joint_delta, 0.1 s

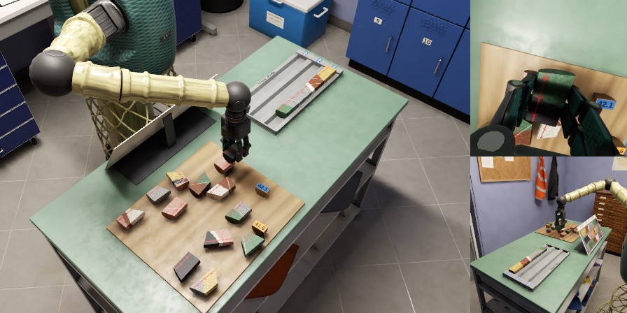R joints 127 49 47 108 -72 -72 -33, 715 -294 116, 0 -1 -100, 98 -18 0, 47. Torso joints 610. Base. Camera 1223 -1081 1210, -35 54 -77, 84 54 0

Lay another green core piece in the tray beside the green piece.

R487446519505518522545492 T499 B500500500
